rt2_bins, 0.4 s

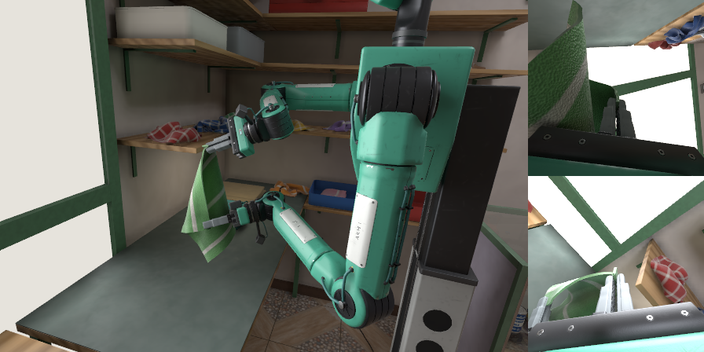R 533 102 1222, 90 15 -40, 43 -47 77, 5. L 521 142 998, 82 52 -25, -43 84 34, 3. Base. Camera 107 832 1387, 32 -90 -28, -94 -35 5

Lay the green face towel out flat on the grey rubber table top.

0 129 121 123 130 126 138 245 128 138 133 143 140 114 247 128 128 128
